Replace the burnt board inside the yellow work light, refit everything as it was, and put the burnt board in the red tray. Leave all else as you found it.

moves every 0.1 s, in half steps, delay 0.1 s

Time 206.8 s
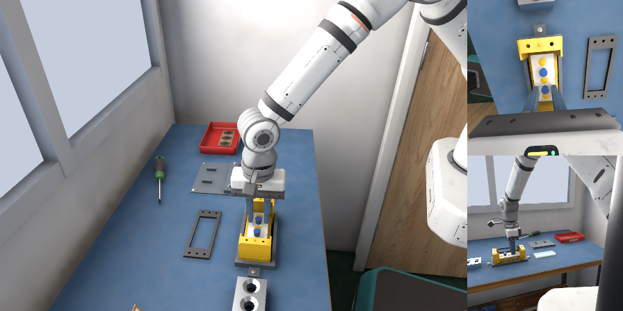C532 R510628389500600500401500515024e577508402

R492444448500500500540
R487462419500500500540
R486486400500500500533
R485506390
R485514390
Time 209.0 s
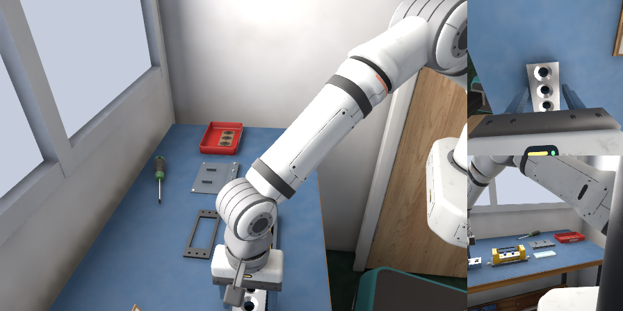C532 R503636339500600500401500515069e572527375

hold
hold
R500500500500500500485
hold
hold
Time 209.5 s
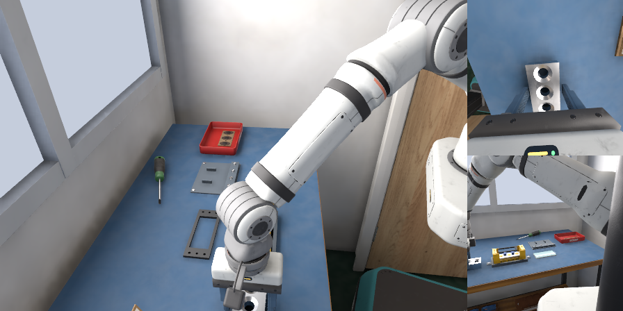C532 R503637339500600500401500515058e571528375

hold
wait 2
R502482500500500500496
R501462506
R504428525
R508408550
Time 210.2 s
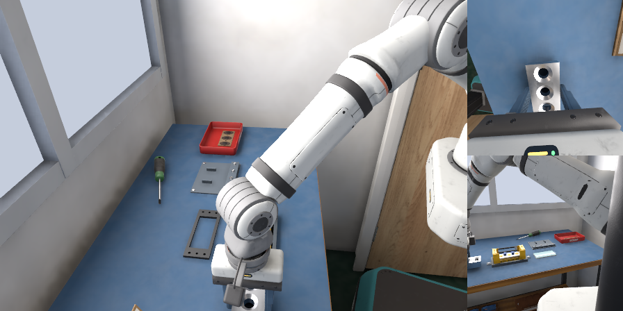C532 R503632340500600500401500515057e573524377

R510414577
R515440596
R515472606
R515488608
R515498606
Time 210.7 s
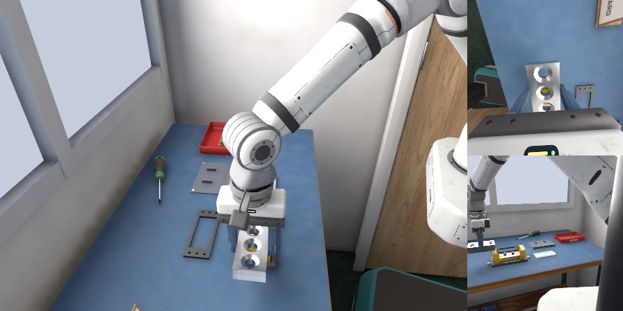C532 R506617361500600499401500515057e579509391

R516500604
R514502591
R513506573
R507514544
R503520521
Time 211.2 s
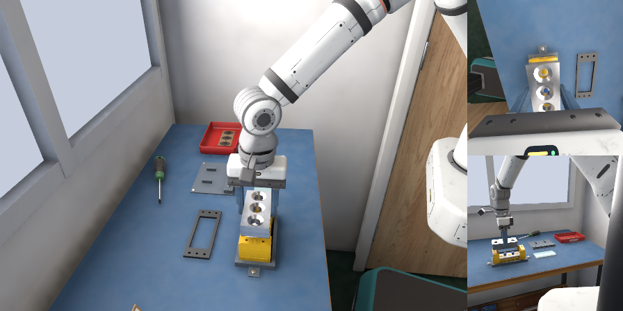C532 R509618384500600500401500515057e581504401

R501516506
hold
hold
R500498498
hold
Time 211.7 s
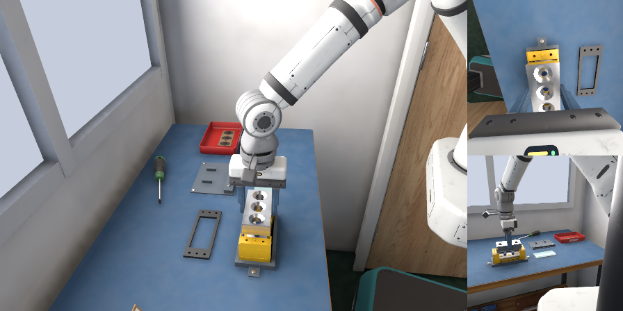C532 R509620385500600500401500515057e580505401

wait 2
R500500500
R498502498
R498506498
R498510498
R500510500
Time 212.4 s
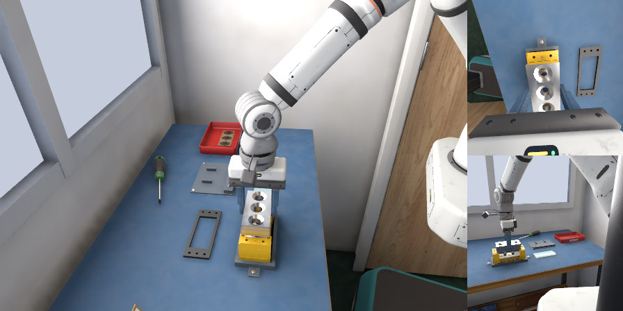C532 R509621385500600500401500515057e580505401

R500510500
R502512500
R500512500
R500512500
R500510500
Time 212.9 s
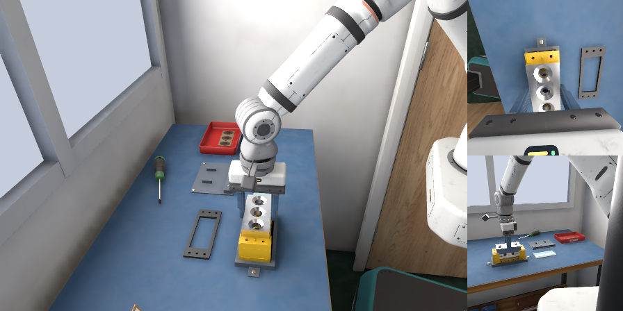C532 R509624385500600500401500515057e578507400

R502510500
R500510500
R500510500
R500512500
R502512500
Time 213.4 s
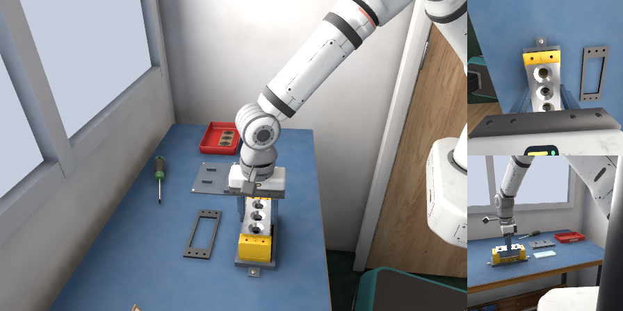C532 R509627385500600500401500515057e577508400

R502512500
R500510500
R500510500
R500510500
R500510500
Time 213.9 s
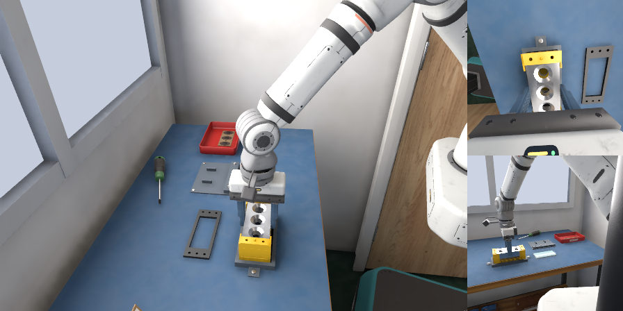C532 R509630385500600500401500515057e576510400

R500510500
R500512500
hold
R500500500
hold
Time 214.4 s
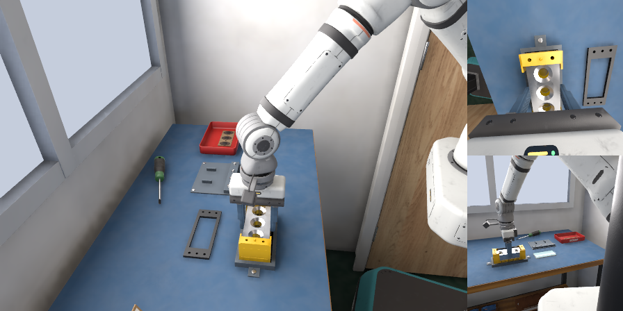C532 R509632385500600500401500515057e575510400

hold
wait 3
R502500500500500500512
hold
hold
hold
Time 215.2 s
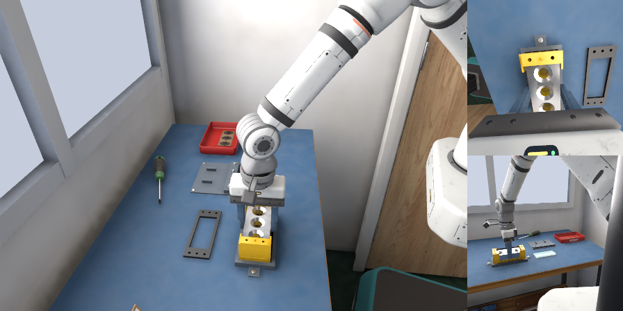C532 R509632385500600500401500515067e575510400

hold
hold
R500482500
R501464504
R504444523
R507442546
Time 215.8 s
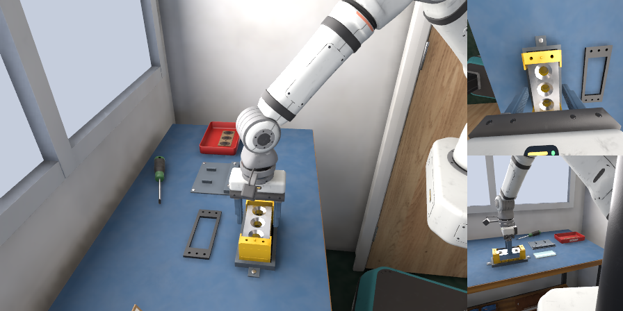C532 R509626386500600500401500515069e578507401

R511460573
R514484591
R518500602
R516506604
R518528602
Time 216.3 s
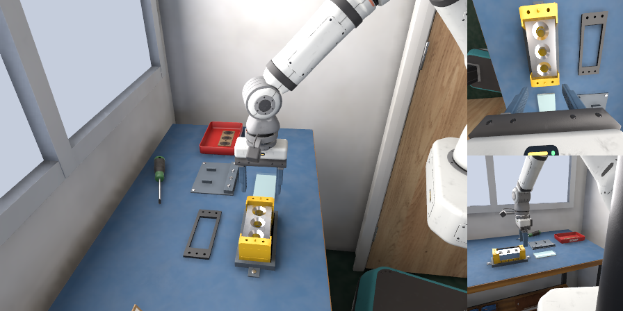C532 R513621409500600500401500515069e582501413

R518550600
R516564592
R514560579
R510544552
R505524529
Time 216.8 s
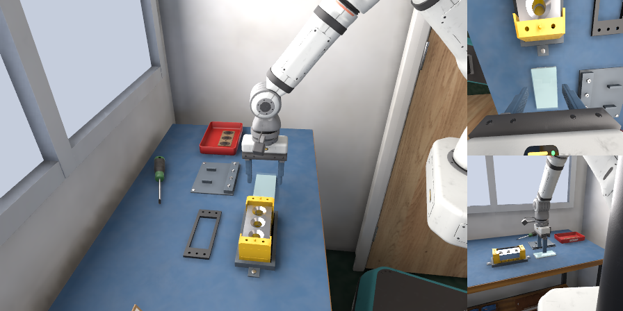C532 R516634429500600500401500515069e578505422

R502508511
hold
hold
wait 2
R500512500
R500522502
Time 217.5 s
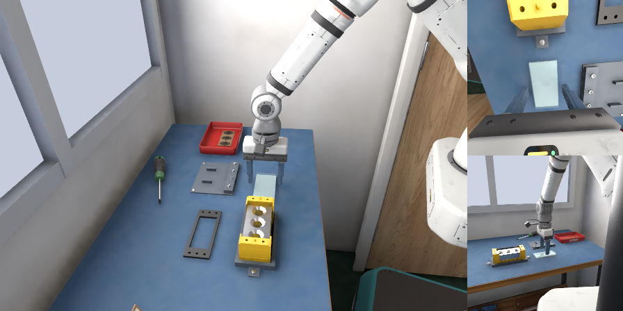C532 R517635431500600500401500515069e577507424

R500526502
R500520502
R502512500
hold
hold
